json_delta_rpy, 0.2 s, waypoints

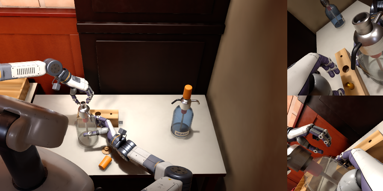R 513 187 871, -34 94 0, 94 34 0, 89, tips 15 -8 124, 21 97 127, 4 95 126, -12 96 123, -28 104 102. L 591 274 923, 0 0 -100, -57 82 0, 34, tips 15 -23 124, 24 -71 125, 6 -72 125, -10 -41 66, -22 -39 60. Base. Camera -170 -382 1884, 66 30 -69, 44 -90 4

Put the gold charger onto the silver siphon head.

{"right": {"position": {"x": 0.0, "y": 0.4, "z": 0.7}, "rotation": {"roll": -0.1, "pitch": -0.1, "yaw": -0.2}, "grip": 0.77, "thumb": {"thumb_x": -0.4, "thumb_y": 27.1, "thumb_z": 3.0}, "index": {"index_x": 0.3, "index_y": -6.6, "index_z": 1.9}, "middle": {"middle_x": 0.6, "middle_y": -15.4, "middle_z": -0.4}, "ring": {"ring_x": 0.0, "ring_y": -6.0, "ring_z": 0.0}, "little": {"little_x": 0.0, "little_y": 0.1, "little_z": -0.1}}, "left": {"position": {"x": -0.2, "y": -0.4, "z": -23.4}, "rotation": {"roll": -0.1, "pitch": -0.1, "yaw": 2.5}, "thumb": {"thumb_x": -0.1, "thumb_y": 0.2, "thumb_z": 0.0}, "index": {"index_x": 0.0, "index_y": -0.1, "index_z": 0.0}, "middle": {"middle_x": 0.0, "middle_y": 0.0, "middle_z": -0.3}, "ring": {"ring_x": 0.9, "ring_y": -0.1, "ring_z": 0.3}, "little": {"little_x": 0.2, "little_y": -0.1, "little_z": -1.1}}, "base": {"forward": 0.1, "left": -0.4, "turn_left": 0.0}}
